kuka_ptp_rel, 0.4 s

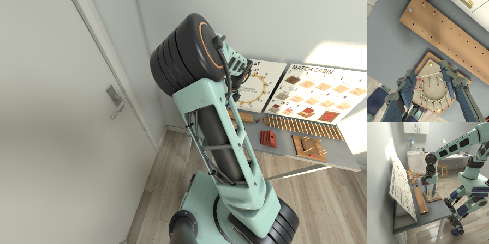R joints -72 47 -66 109 50 59 98, 452 182 98, 0 0 -100, 91 -41 0, 46. Torso joints 327. Camera -19 168 649, 48 26 -84, 47 -88 0

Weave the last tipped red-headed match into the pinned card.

PTP_REL {A1 1.71, A2 1.20, A3 -2.32, A4 3.47, A5 2.76, A6 -0.17, A7 10.34}
GRIP(41.3)
